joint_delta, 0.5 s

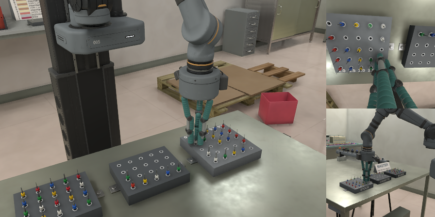R joints 18 -32 53 96 -9 36 -33, 596 50 47, 0 0 -100, 61 -79 0, 15. Torso joints 795. Camera 1087 -406 484, -73 51 -46, 58 81 -1

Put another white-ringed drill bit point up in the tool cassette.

R502499507502504489502500
